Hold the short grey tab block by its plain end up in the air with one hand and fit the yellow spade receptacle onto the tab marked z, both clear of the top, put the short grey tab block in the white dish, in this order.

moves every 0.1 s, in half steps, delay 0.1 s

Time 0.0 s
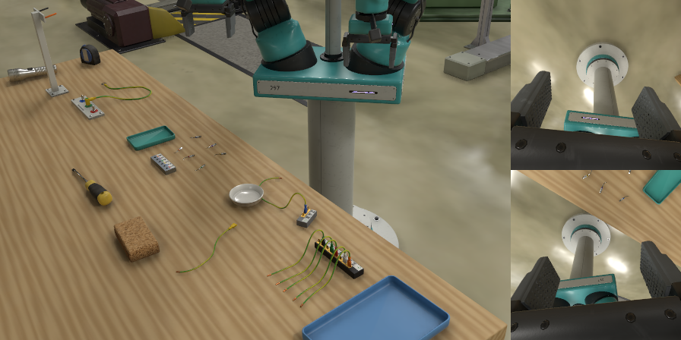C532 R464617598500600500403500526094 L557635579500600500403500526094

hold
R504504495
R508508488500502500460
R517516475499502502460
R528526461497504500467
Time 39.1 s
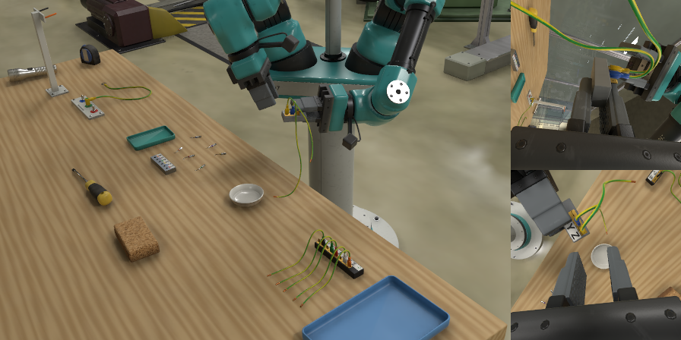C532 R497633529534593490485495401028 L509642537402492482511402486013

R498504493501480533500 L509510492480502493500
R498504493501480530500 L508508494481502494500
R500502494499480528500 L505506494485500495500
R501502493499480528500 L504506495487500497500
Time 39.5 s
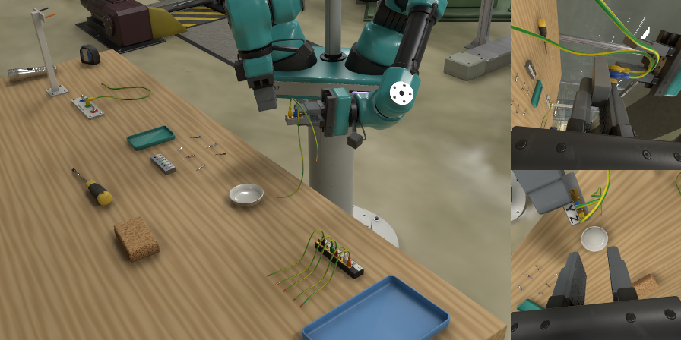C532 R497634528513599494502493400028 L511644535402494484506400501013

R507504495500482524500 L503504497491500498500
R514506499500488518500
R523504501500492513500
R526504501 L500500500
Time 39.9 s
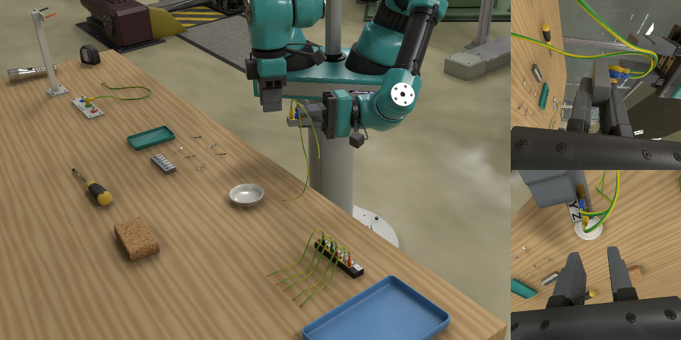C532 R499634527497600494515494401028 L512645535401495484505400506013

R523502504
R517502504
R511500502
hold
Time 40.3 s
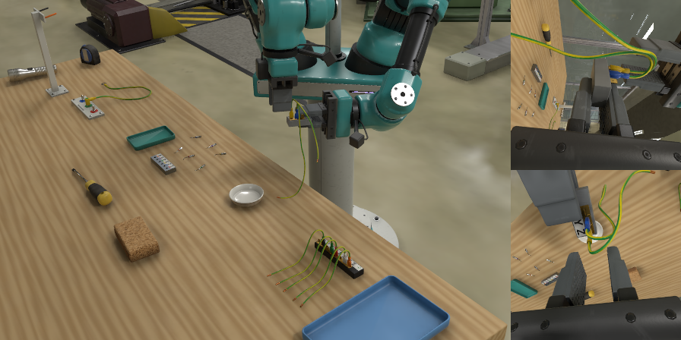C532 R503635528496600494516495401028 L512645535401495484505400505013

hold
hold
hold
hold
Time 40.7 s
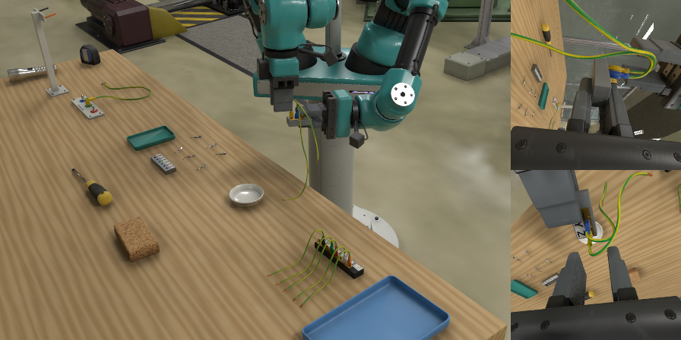C532 R504635528496600494515495401028 L512645535401495484505400505013

R502504501502500501488
R504508501
R507514501
R506516502
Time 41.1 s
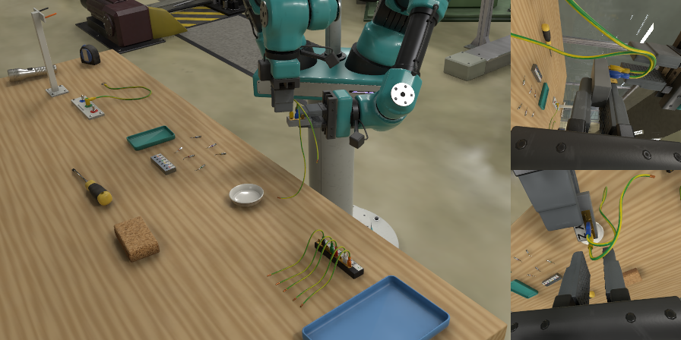C532 R504636528496600494516495401016 L512645535401495484505400505013

R506514502500498500500
R504510501
hold
hold
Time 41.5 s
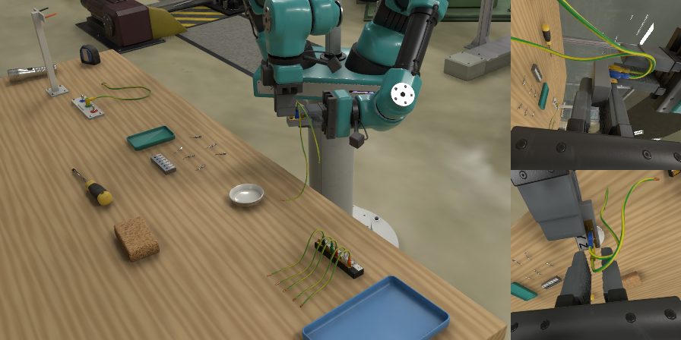C532 R505639529495600495516495401016 L512645535401495484505400505013

R500500500502500501484
hold
R500500500500500500500
R500500500
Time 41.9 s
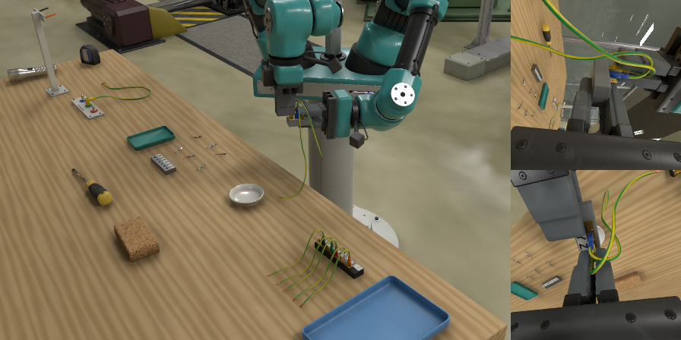C532 R505639529495600495516496401005 L512645535401495484505400505013

hold
hold
hold
hold
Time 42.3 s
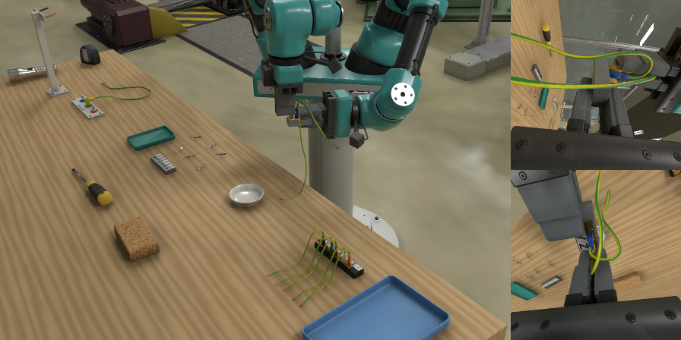C532 R505639529495600495516496401004 L512645535401495484505400505013

hold
hold
hold
hold
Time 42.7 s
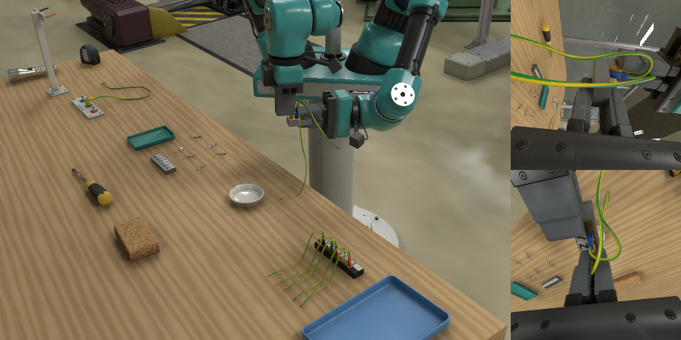C532 R505639529495600495516496401004 L512645535401495484505400505013

hold
hold
hold
hold
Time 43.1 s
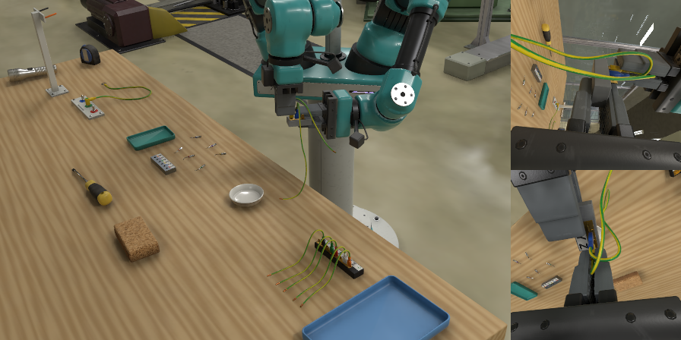C532 R505639529495600495516496401004 L512645535401495484505400505013

hold
hold
hold
hold
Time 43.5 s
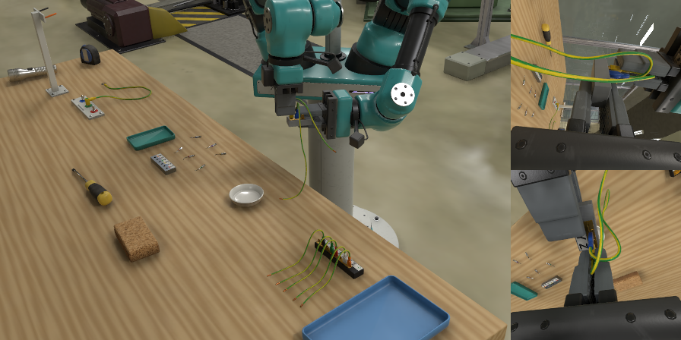C532 R505639529495600495516496401004 L512645535401495484505400505013

hold
hold
hold
hold
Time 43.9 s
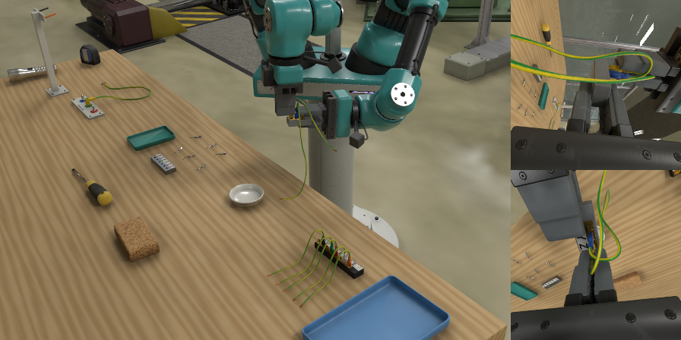C532 R505639529495600495516496401004 L512645535401495484505400505013

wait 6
R500502500
R500504500
R500508500
R498512499501500498500 L500498500
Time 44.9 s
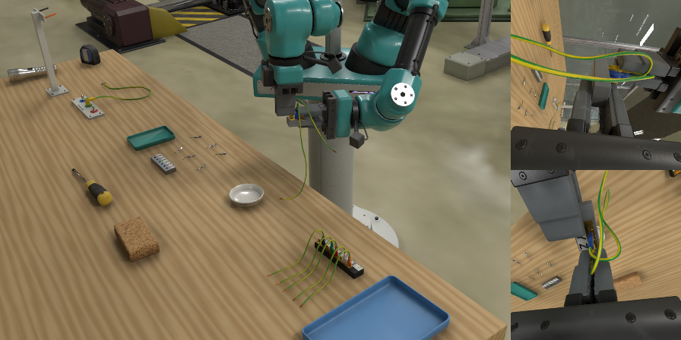C532 R505639529495600495516496401004 L512645535401495484504400505013

R498514499
R498516499
R498518499501500498500
R498522499
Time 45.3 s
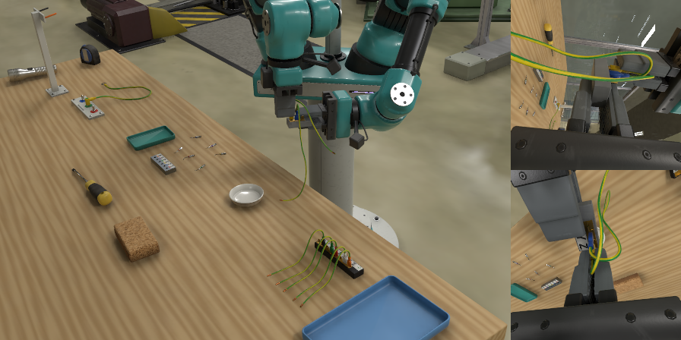C532 R505640529496600495516496401004 L512646535401496484503400504013

R500524497
R500526497
R498528499502500501500
R498530499
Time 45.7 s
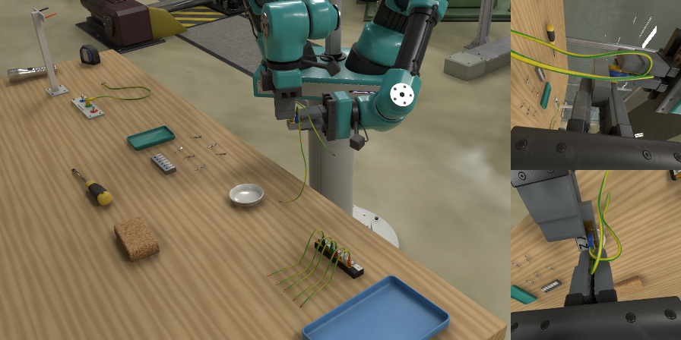C532 R505641528498600496516496401004 L512647535401497483502400503014

R500532497502500501500
R498534496
R497534497502500501500
R498530499
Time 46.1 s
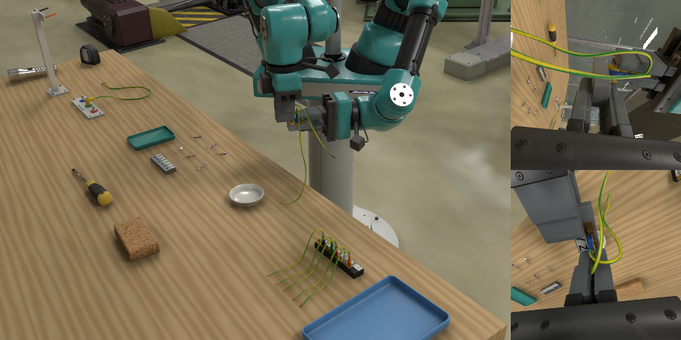C532 R505643528499600497517497401004 L512647535401498483501400502014

R498530499
R500530497
hold
hold
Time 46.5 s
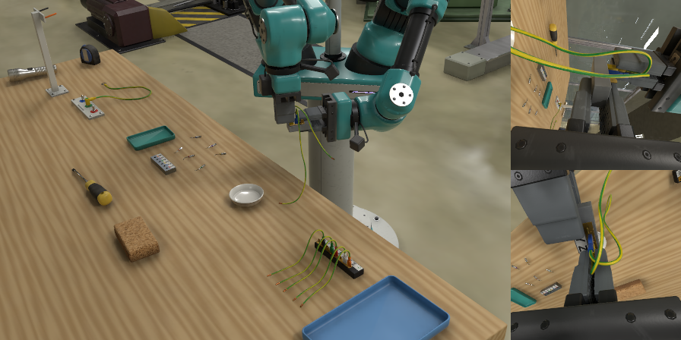C532 R505643528500600497517497401004 L512648535401499483501400502014

R498528499500502503500
hold
hold
hold
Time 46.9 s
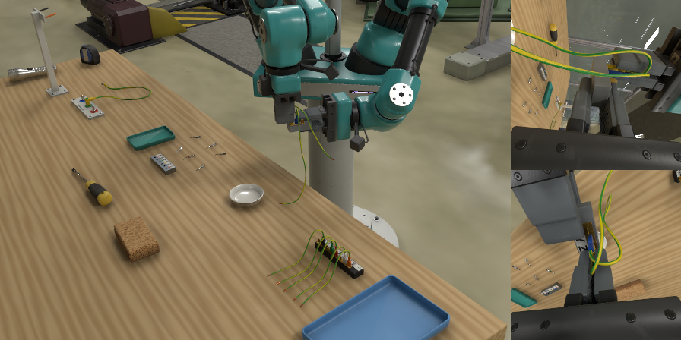C532 R505643528500600497516497401004 L512648535401499483501400502014

R498518499499500504500
R500508500498500506500
R500498500496500507500
R502492501498500506500
R502492501499500504500
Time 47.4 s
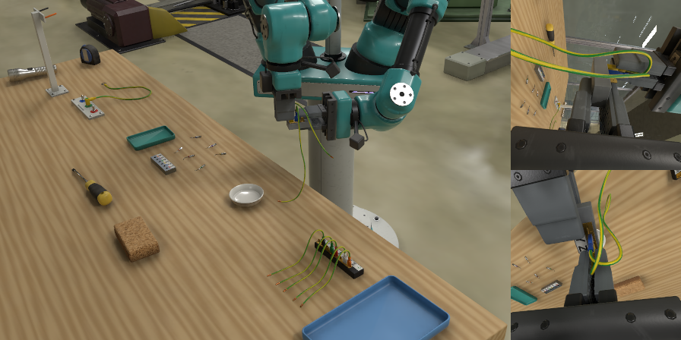C532 R505641528497600495516496401004 L512646535401497484503400504014

R502492501
R500492500 L500500500499500502500
R500492500
R500494500500500500500 L500504500
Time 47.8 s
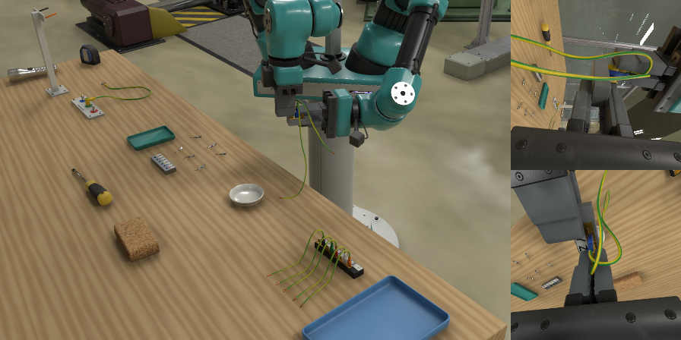C532 R505639529495600495516496401004 L512644535401494484505400506014

hold
hold
hold
R500500500
R500504500
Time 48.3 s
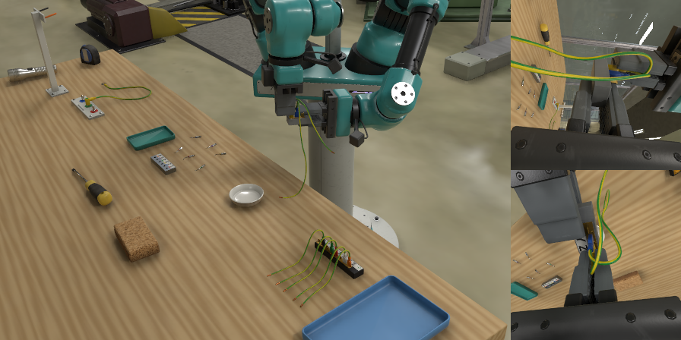C532 R505639529495600495516496401004 L512644535401494484505400506013

hold
L500504500501500498521
L500502500
hold
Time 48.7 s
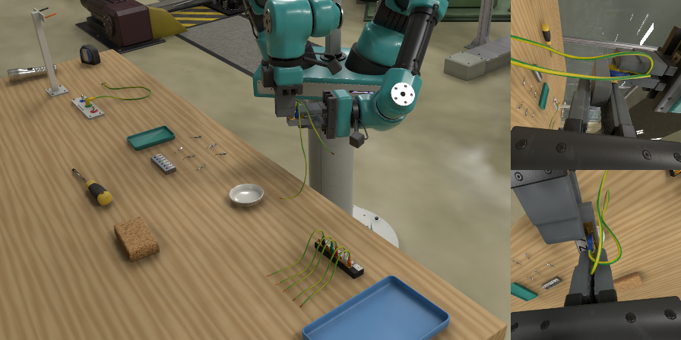C532 R505639528495600495516496401004 L512645535401495484504400506022

hold
hold
L507500501
L514500502
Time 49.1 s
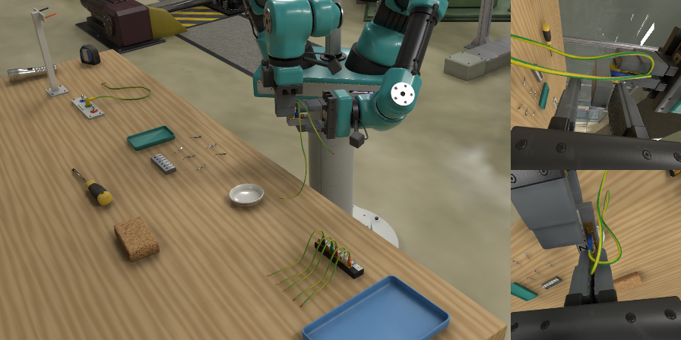C532 R505639529495600495516496401004 L512645535401495484504400506034

R500502500500498500500 L526502504
R500502500500496500500 L534502506
R501500498500492500500 L547498506
R501500496501486498500 L556496509
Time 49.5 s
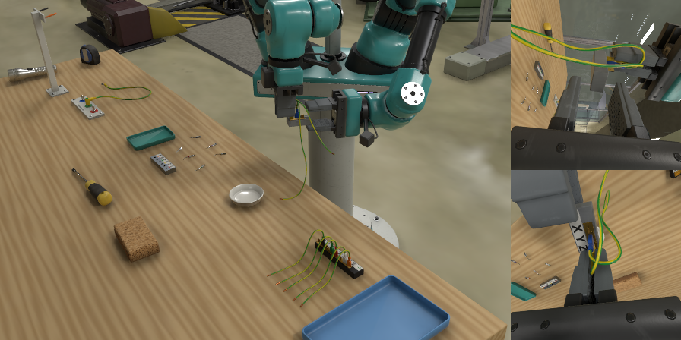C532 R505640528495600495518496402004 L518645536401495484504400506034

R501504496503478500500 L563490509
R502506494503472500500 L566486509
R504506493503468500500 L563482509
R501506493503464500500 L559480508
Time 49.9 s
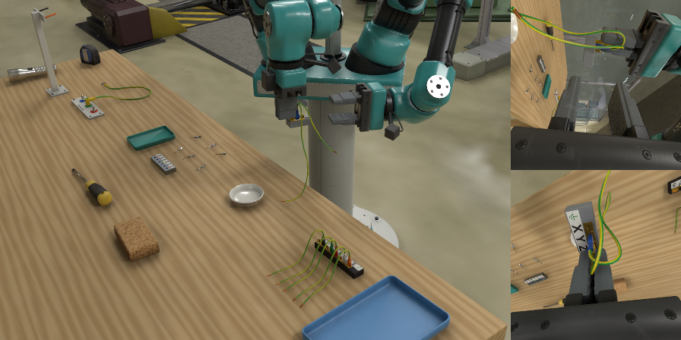C532 R506641527497600496535497407004 L532643538401495484504400506034

R501506493503464500500 L547484509
R502506491504466498500 L534488506
R504506493504466498500 L521492503
R502506494501466498500 L513496500
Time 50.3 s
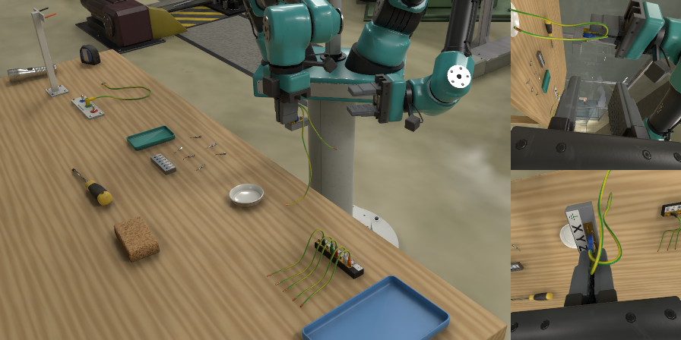C532 R506642526498600498559499419004 L541639540401495484504400506034

R501506493501464498500
R499510492504464498500 L502500501
R495518493503466500500
R487524494503468500500 L500500500
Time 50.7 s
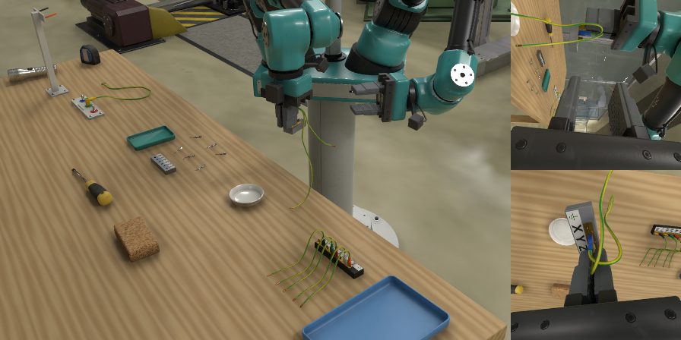C532 R506644524500600499578500438004 L543639540401495484504400506034

R478532495501472498500
R471544496501478498500
R463548497500482500500
R460556497500482500500
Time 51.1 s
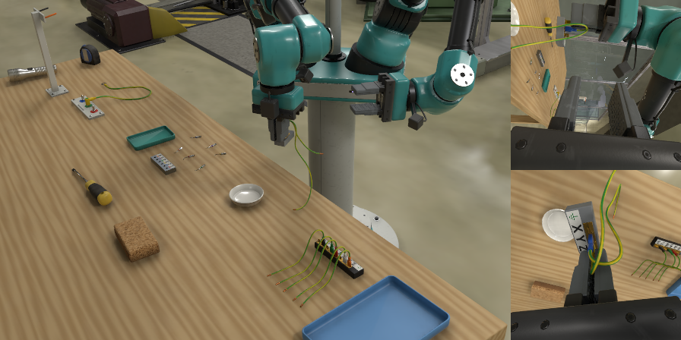C532 R501652523500600500589500454004 L543639540401495484504400506034

R456560499500482500500
R453562499500482500500
R454562498500484500500
R456558496500486500500
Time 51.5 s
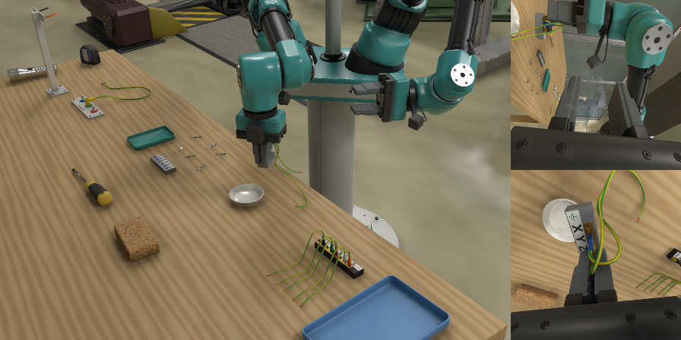C532 R491665523500600500594500467004 L543639540401495484504400506034

R461552496500490500500
R466542497500494500500
R474534496
R480526496499498502500
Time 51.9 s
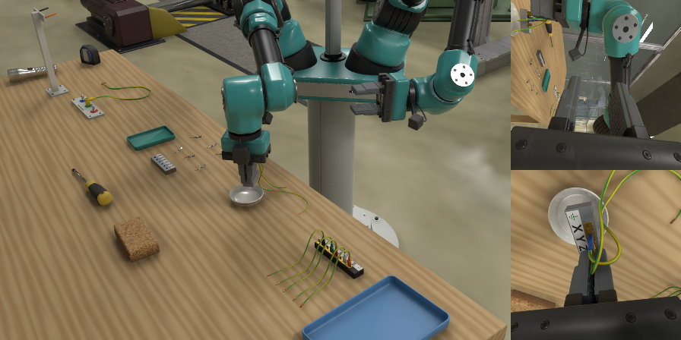C532 R483676522500600500596500473004 L543639540401495484504400506034

R487516497
R490512499500500500500
hold
hold
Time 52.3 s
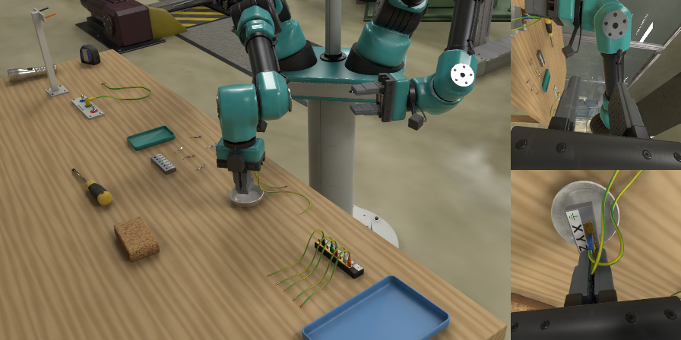C532 R481679521500600500597500474004 L543639540401495484504400506034

hold
R500502500
R500504500
R500508500
R500510500
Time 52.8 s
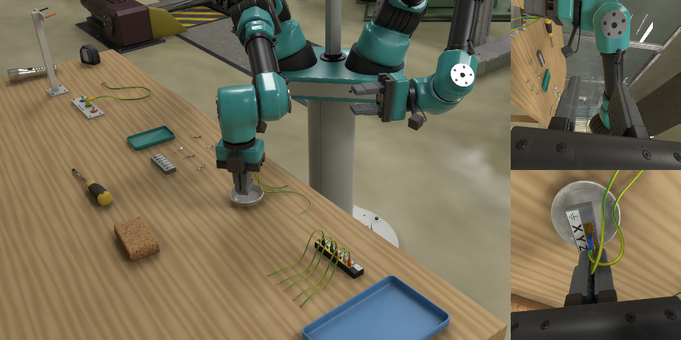C532 R481680521500600500597500474004 L543639540401495484504400506034

R500510500
R500510500
R500510500
R500510500
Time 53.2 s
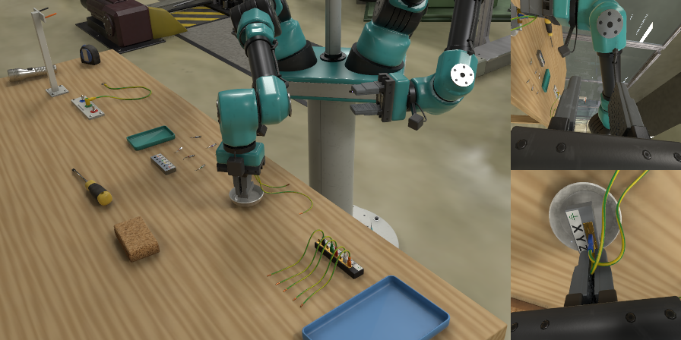C532 R481682521500600500597500474004 L543639540401495484504400506034

R500508500
R500508500
R500508500
R500508500
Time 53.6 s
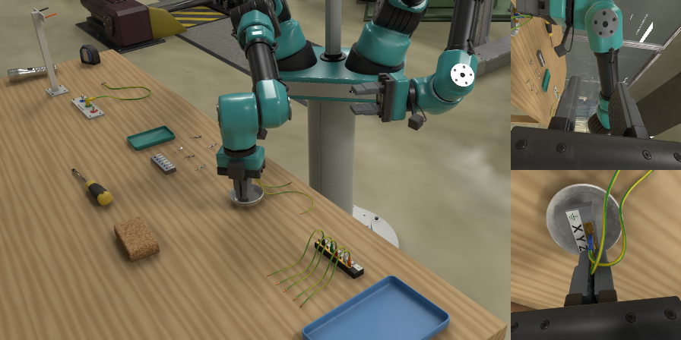C532 R481684521500600500597500474004 L543639540401495484504400506034

R500506500
R500506500
R500506500
R500506500
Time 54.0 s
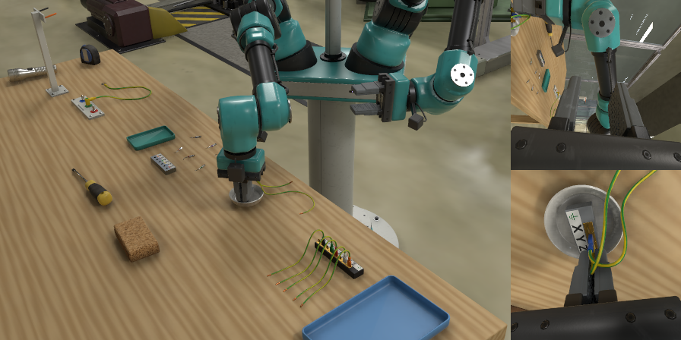C532 R481686521500600500597500474004 L543639540401495484504400506034

R500504500
hold
hold
R500502500500500500514
hold
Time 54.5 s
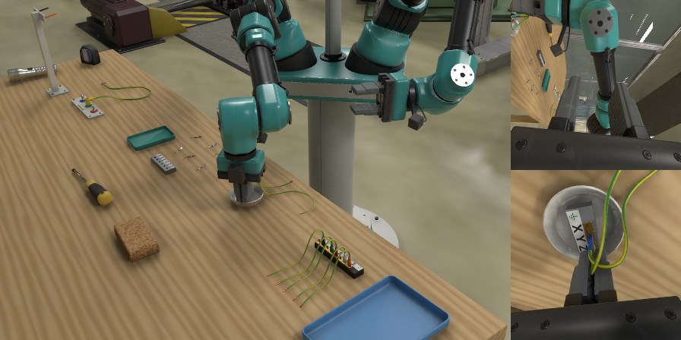C532 R480686521500600500597500474004 L543639540401495484504400506034

hold
hold
R501498498
R500496497
